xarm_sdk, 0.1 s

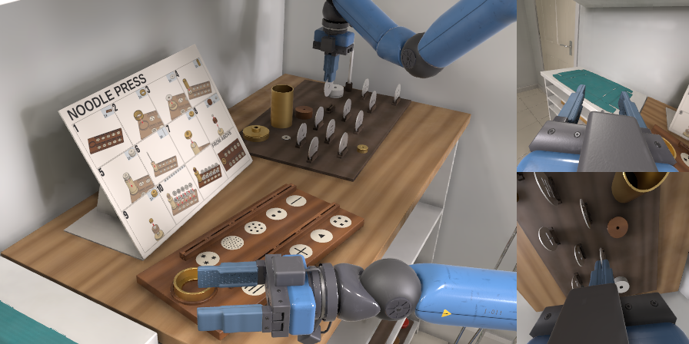R 456 -638 117, 2 2 -100, 94 -35 2, 1. L 533 336 191, 96 26 0, 26 -96 0, 63. Base. Camera 384 842 670, 15 -85 -50, -98 -18 1
right.set_servo_cartesian([456.0, -638.5, 117.3, 179.1, -1.3, 69.8])
right.set_gripper_position(7)
left.set_servo_cartesian([532.8, 336.0, 191.5, -15.1, -89.8, -149.6])
left.set_gripper_position(569)
base.move(0.0, 0.0, 0.0)

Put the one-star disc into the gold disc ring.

right.set_servo_cartesian([473.4, -585.8, 123.9, 176.3, -4.2, 60.9])
right.set_gripper_position(3)
left.set_servo_cartesian([532.8, 336.2, 191.3, -10.9, -89.8, -153.9])
base.move(-0.2, 0.0, 0.0)
